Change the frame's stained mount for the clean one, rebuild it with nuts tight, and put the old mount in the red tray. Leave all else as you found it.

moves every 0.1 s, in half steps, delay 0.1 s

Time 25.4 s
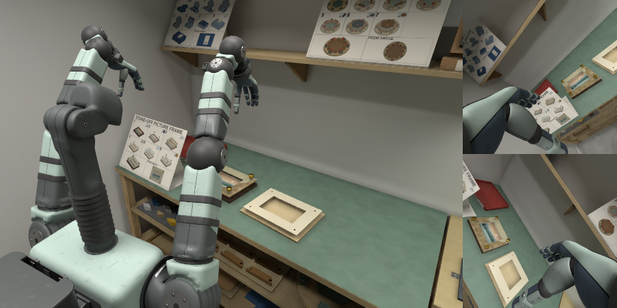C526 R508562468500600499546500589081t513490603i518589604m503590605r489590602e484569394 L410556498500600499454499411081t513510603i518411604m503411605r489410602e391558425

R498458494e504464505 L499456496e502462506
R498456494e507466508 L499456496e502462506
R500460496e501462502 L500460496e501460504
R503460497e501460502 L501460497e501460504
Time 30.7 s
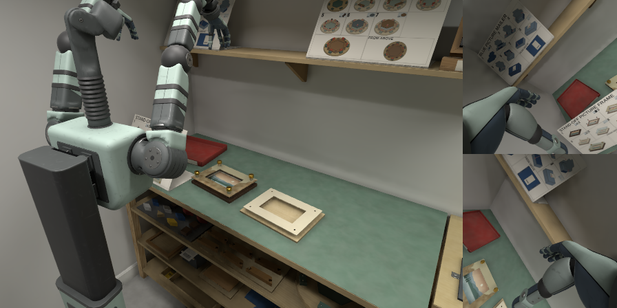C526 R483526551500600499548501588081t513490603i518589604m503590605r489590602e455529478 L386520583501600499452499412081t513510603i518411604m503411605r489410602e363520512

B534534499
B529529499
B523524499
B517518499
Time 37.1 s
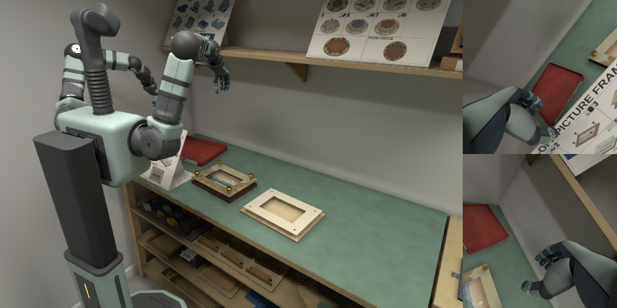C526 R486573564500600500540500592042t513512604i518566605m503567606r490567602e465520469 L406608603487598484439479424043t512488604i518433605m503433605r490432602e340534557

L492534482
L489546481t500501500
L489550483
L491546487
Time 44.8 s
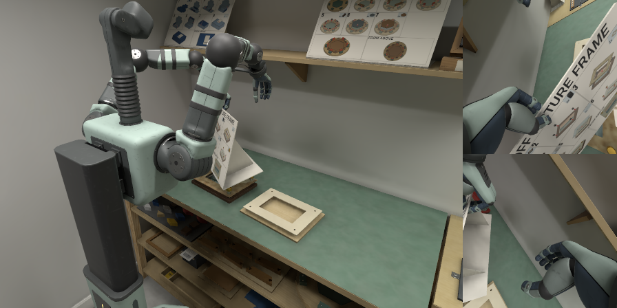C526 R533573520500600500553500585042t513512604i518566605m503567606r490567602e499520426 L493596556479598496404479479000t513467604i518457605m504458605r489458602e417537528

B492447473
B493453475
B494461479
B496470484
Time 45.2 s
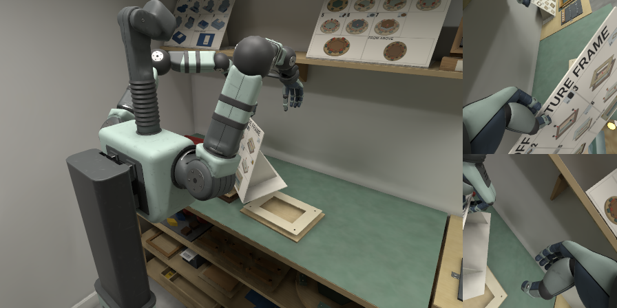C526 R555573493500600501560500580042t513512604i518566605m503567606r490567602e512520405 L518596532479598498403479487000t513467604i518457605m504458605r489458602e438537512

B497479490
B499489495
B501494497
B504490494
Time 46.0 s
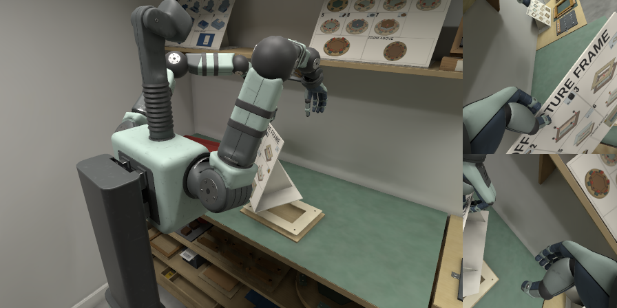C526 R572573477501600500565500576042t513512604i518566605m503567606r490567602e527520389 L538596518480598498402479493000t513467604i518457605m504458605r489458602e461537501

B517447471
B518443470
B519441469
B519442468
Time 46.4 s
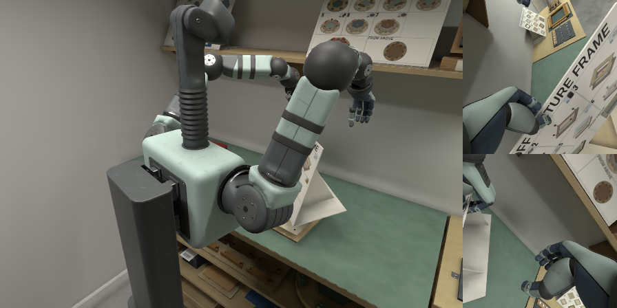C526 R603573449500600500572500569042t513512604i518566605m503567606r490567602e547520370 L574596494479598501402479503000t513467604i518457605m504458605r489458602e490537488

B518444469
B517448471
B515453475
B513461479
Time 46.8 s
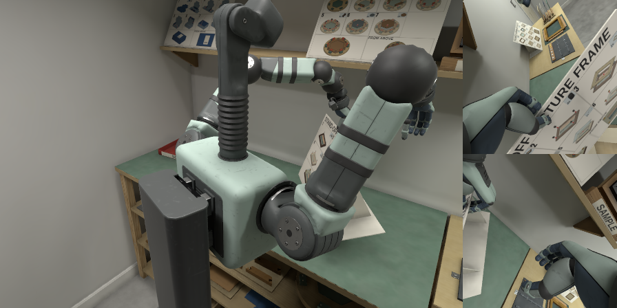C526 R626573426500600500578500563042t513512604i518566605m503567606r490567602e564520350 L600596472479598503403479511000t513467604i518457605m504458605r489458602e518536473

B510470484
B507480489
B503490494
hold
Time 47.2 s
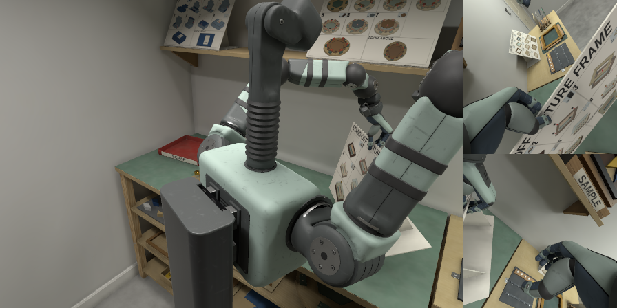C526 R637573412500600501580500560042t513512604i518566605m503567606r490567602e570519341 L613596460479598504403479515000t513467604i518457605m504458605r489458602e529536466

hold
hold
hold
hold
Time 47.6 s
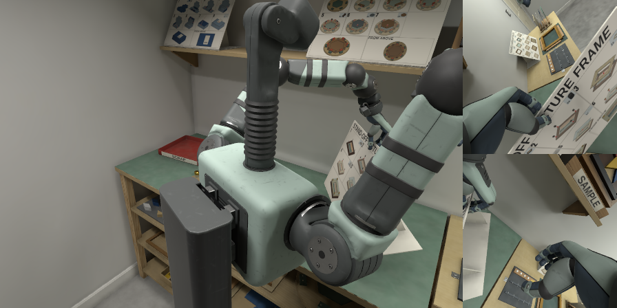C526 R636572413501600500580500560042t513512604i518566605m503567606r490567602e570520341 L612596461480598503403479515000t513467604i518457605m504458605r489458602e529537465

hold
hold
hold
L491514499
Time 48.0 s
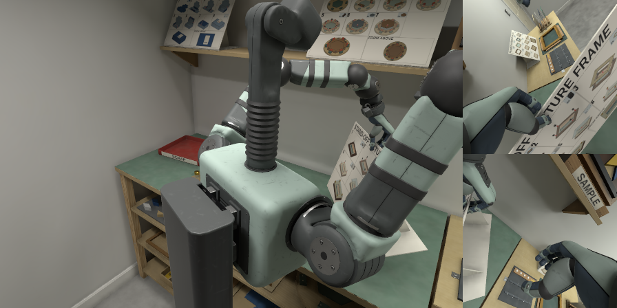C526 R637573412500600500580500560042t513512604i518566605m503567606r490567602e570520341 L613596460479598504403479515000t513467604i518457605m504458605r489458602e529537465

R496498500 L489534498
L489550498
L490554497
L489552495
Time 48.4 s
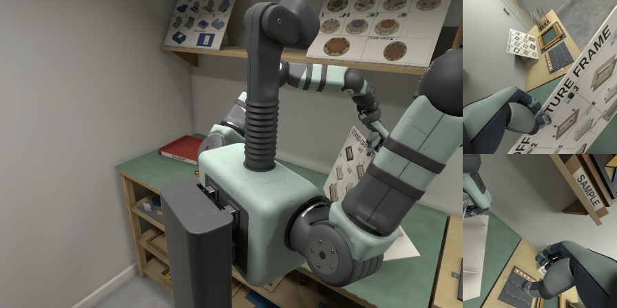C526 R636573413500600500580500560042t513512604i518566605m503567606r490567602e571520341 L611604460479598504403479515000t513467604i518457605m504458605r489458602e529539469

L489542495
L490532497
L492522498
L494510499
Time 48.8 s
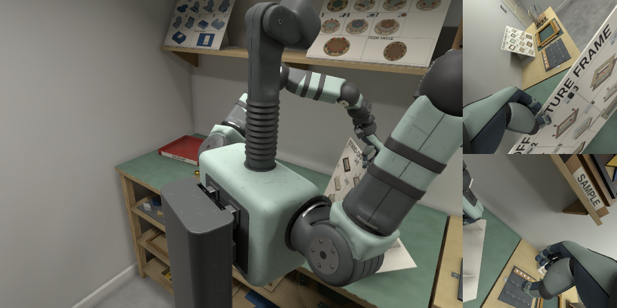C526 R636573413500600500580500560042t513512604i518566605m503567606r490567602e571520341 L609613459479598503403479515000t513467604i518457605m504458605r489458602e529542472

hold
hold
Lt502473486i498516492m500505498
hold
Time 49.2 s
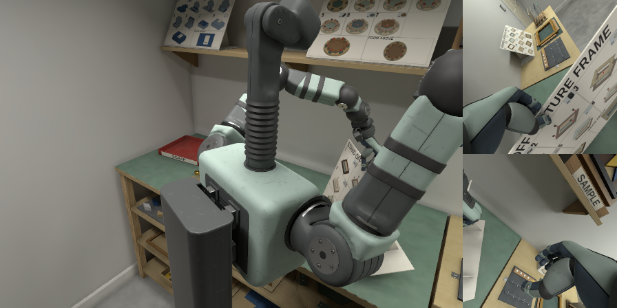C526 R636573413500600500580500560042t513512604i518566605m503567606r490567602e571520341 L609614459479598503403479515000t513467604i518457605m504458605r489458602e529542472

hold
L502506504500510500500
L508512507500518500500
L506516506500514500500
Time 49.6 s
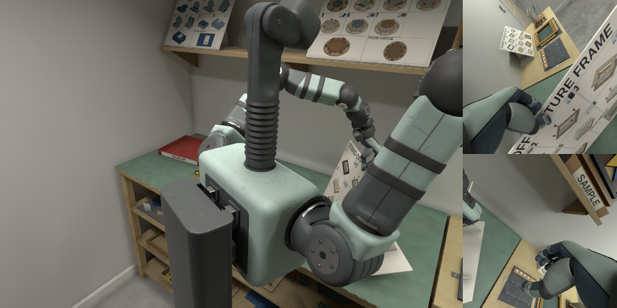C526 R636573413500600500580500560042t513512604i518566605m503567606r490567602e571520341 L610616460479598504404479520000t513467604i518457605m504457605r489458602e530543473

L504512500
L508510495
L517506492
L528506489
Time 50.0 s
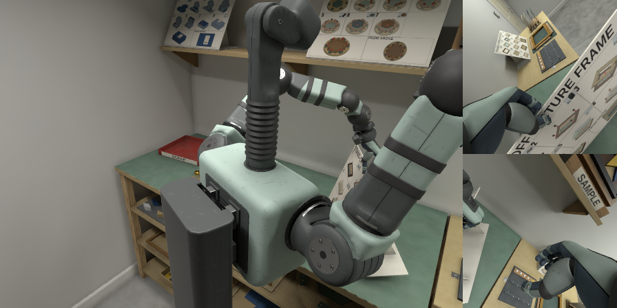C526 R636573413500600500580500560042t513512604i518566605m503567606r490567602e570520341 L612619460480598505405479524000t513467604i518457605m504457606r489457602e533545472

L538508488
L541512487
L538514488
L535514489m500506497r501503499
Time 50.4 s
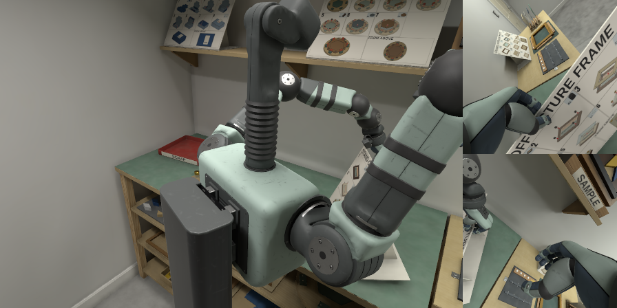C526 R637573413500600500580500560042t513512604i518566605m503567606r490567602e571520341 L621621458480598505405479524000t513467604i518457605m504457606r489457602e541550467

L532514489
L524512491
L516508493
L507504497
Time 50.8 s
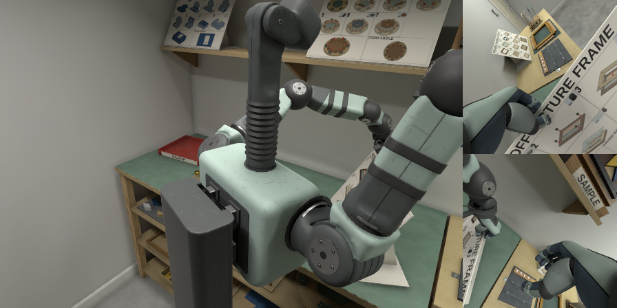C526 R636573413500600500580500560042t513512604i518566605m503567606r490567602e570520341 L628624456479598505405479524000t512467604i518457605m504457606r489457602e547554462

hold
hold
L496498500
L496500500498500499500
Lt501486494i499509496m500503498r500502499
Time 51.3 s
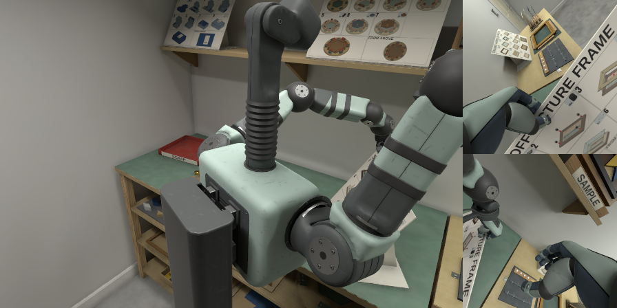C526 R636573413500600500580500560042t513512604i518566605m503567606r490567602e570520341 L629625456480598505405479524000t512467604i518457605m504457606r489457603e547555462

Lt501500500i500501500m500501500r500501500
Lt500501500i500499500m500499500r500499500
hold
Lt500500499i500499500m500499500r500498500
Lt500501500m500499500
Lt500505500i500495499m500495499r500495500
Lt500508501i499490499m500489499r500491499
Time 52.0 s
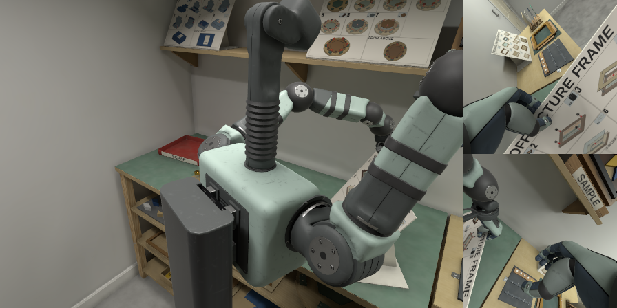C526 R636573413500600500580500560042t513512604i518566605m503567606r490567602e570520341 L628625456480598505405479524003t513469604i519454606m504454606r489454603e547555462

Lt500510500i499486498m500488499r501491499
Lt500511500i498485499m500488500r500490500
Lt500512500i499489500m500490500r500488500
Lt500512500i500491501m500490500r500487500
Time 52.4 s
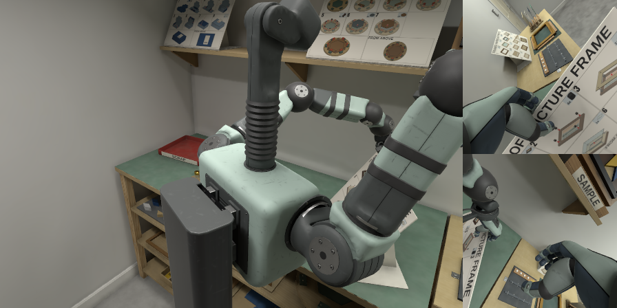C526 R636573413500600500580500560042t513512604i518566605m503567606r490567602e570520341 L628625456480598505405479524029t513481604i518438604m504441605r490443602e547555462

Lt500511500i500493501m500490500r500488500
Lt500506500r500493500
Lt500502500
Lm500499500
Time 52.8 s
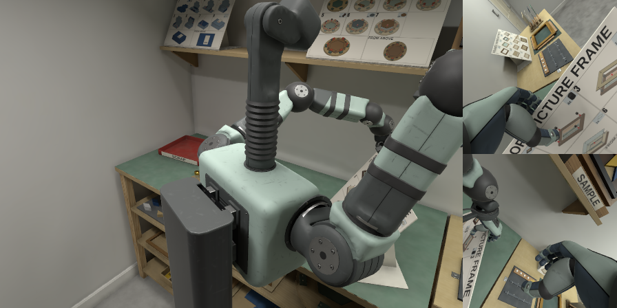C526 R636573413500600500580500560042t513512604i518566605m503567606r490567602e571520341 L628625456480598505405479524050t512492604i517430605m504429605r489429602e547555462

hold
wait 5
L500484500
L504460498
L510436495
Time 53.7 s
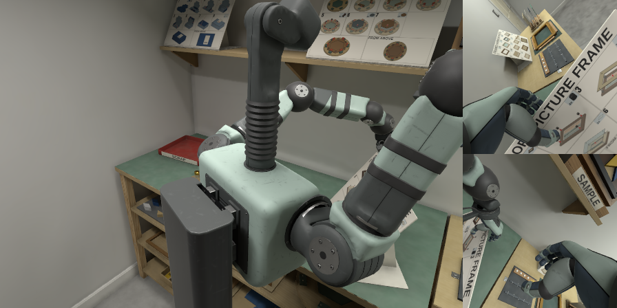C526 R636573413500600500580500560042t513512604i518566605m503567606r490567602e570520341 L629621456480598505405479524050t512492604i517430605m504429605r489429602e547553461

L514414492
L494420494499492497500
L459446498500478493500
L425474501499468490500e431456563
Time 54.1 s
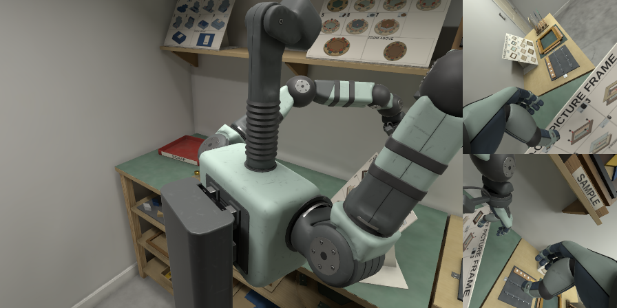C526 R637573412500600500580500560042t513512604i518566605m503567606r490567602e570520341 L628607455482598503403481517050t512492604i517430605m504429605r489429602e542546459

L401488501498460487500e416466580
L390494501497456486500
L390498496497454486500
L394502494498454487500
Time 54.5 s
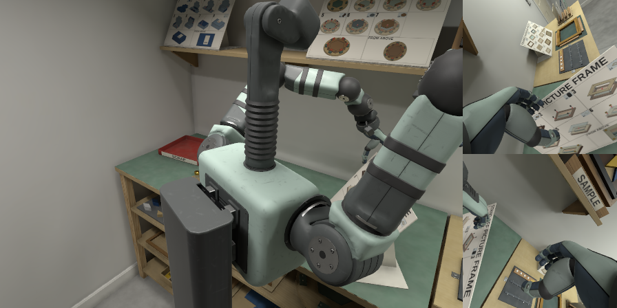C526 R636573413500600500580500560042t513512604i518566605m503567606r490567602e571520341 L606605455492600497401492485050t512492604i517430605m504429605r489429602e523539474

L395506492498454487500
L406526492497458489500
L426554495498468492500
L452580499498480496500
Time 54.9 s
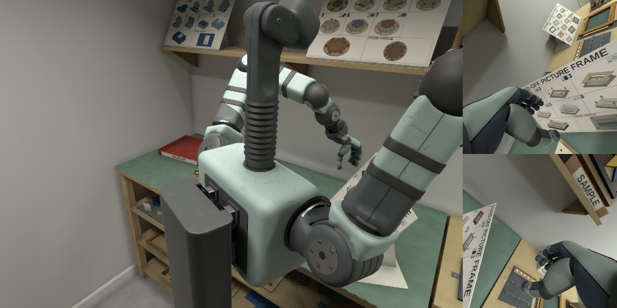C526 R636573412500600500580499560042t513512604i518566605m503567606r490567602e571520341 L587611453503600495410500457050t512492604i517430605m504429605r489429602e512536478

L479596499e539538517
L496602500e553548516
L498602499e558552512
L498600496e557556511
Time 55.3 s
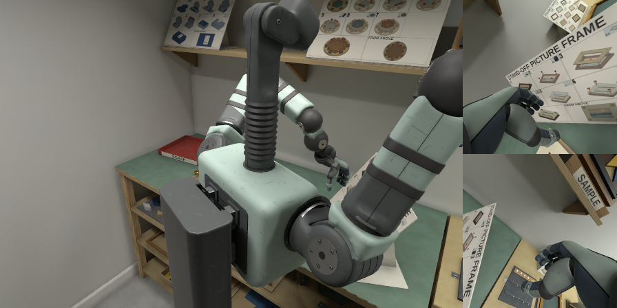C526 R637573413500600500580500560042t513512604i518566605m503567606r490567602e571520341 L585635453503600494412500453050t512492604i517430605m504429605r489429602e522545481

L495594497
L497584498
L498572499
L498560499
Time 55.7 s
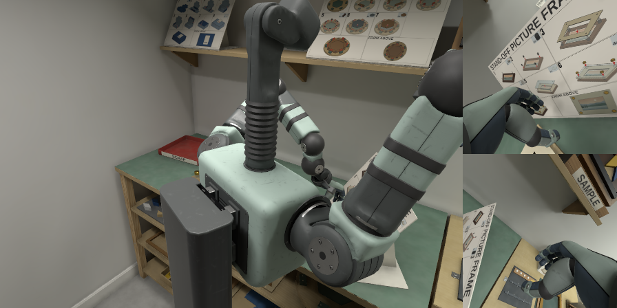C526 R636573413500600500580500560042t513512604i518566605m503567606r490567602e571520341 L585651453503600494412500453050t512492604i517430605m504429605r489429602e532556482

L498548499
L498532499
L497512498
hold
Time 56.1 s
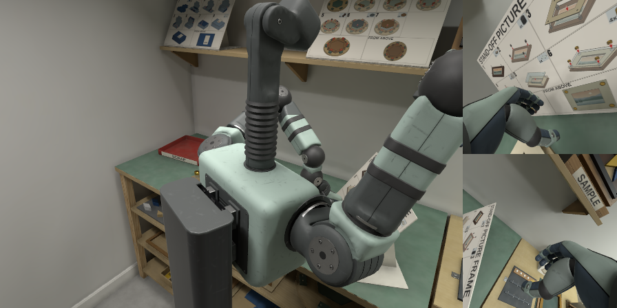C526 R636573413500600500580500560042t513512604i518566605m503567606r490567602e571520341 L585659453503600494412500453050t512492604i517430605m504429605r489429602e535562482

hold
hold
B499503501
B496510503
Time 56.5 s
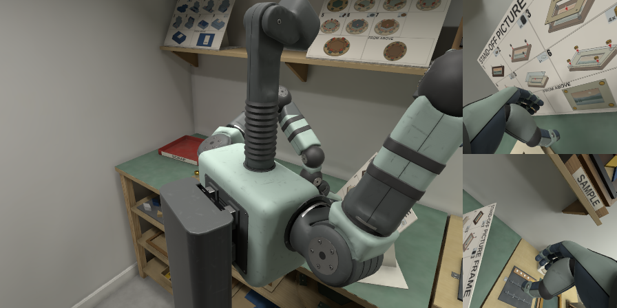C526 R636573413500600500580500560042t513512604i518566605m503567606r490567602e570520342 L584659453503600494412500453050t512492604i517430605m504429605r489429602e535562483

B491521506
B486533510
B481543513
L489498507 B478550516
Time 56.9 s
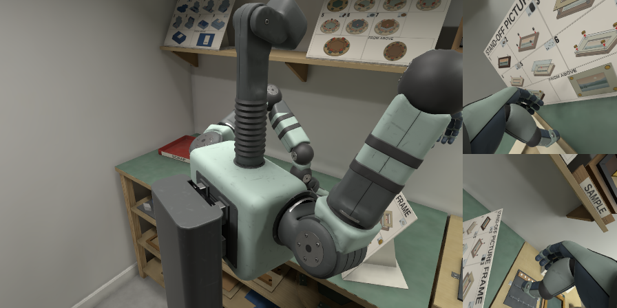C526 R624573424500600501579500562042t513512604i518566605m503567606r490567602e559520352 L571659463503600494413500451050t512492604i517430605m504429605r489429602e520562492

B476555517
B474558518
B473559518
B475557518
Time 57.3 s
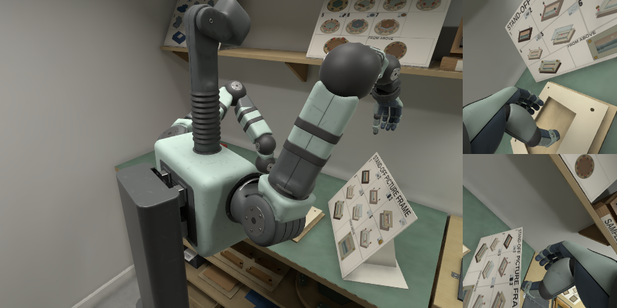C526 R598573447500600500575500566042t513512604i518566605m503567606r490567602e538520370 L543659483504600494416500446050t512492604i517430605m504429605r489429602e492562508

B477554517
B479548515
B482540513
B487530510
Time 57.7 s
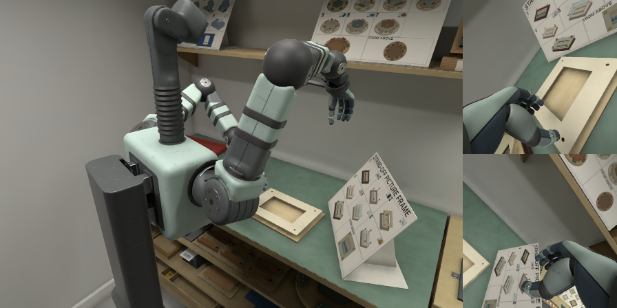C526 R573572467501600500572500570042t513512604i518566605m503567606r490567602e520520385 L517659500504600494419500442050t512492604i517430605m504429605r489429602e467562520

B492520506
B496509502
B499506502
B500513504
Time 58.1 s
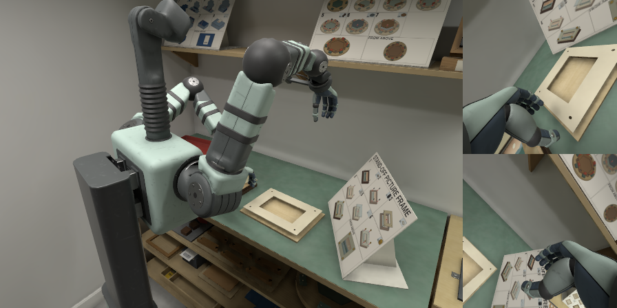C526 R570573469500600500571500570042t513512604i518566605m503567606r490567602e515520389 L513659502504600494419500441050t512492604i517430605m504429605r489429602e460562523

B499525507
B498536510
B498545514
B497552516
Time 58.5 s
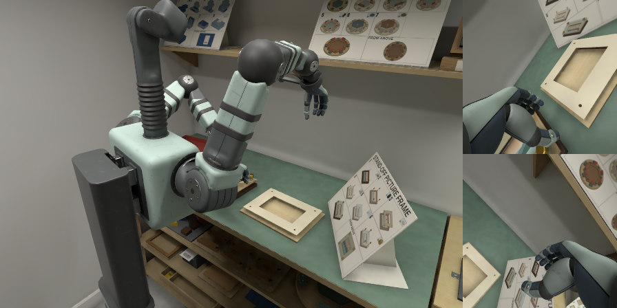C526 R559573483500600500569500572042t513512604i518566605m503567606r490567602e506520402 L501658514504600494421500439050t512492604i517430605m504429605r489429602e447562535

B497556517
B497559517
B497560517
B496558517
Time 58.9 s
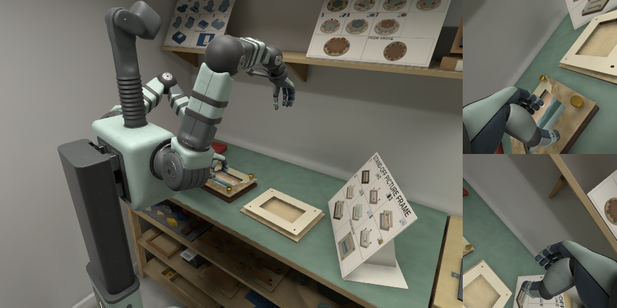C526 R538573508500600500565500576042t513512604i518566605m503567606r490567602e489520424 L479659536504600495424500435050t512492604i517430605m504429605r489429602e424562554

B497554517
B497549515
B498542512
B498533510
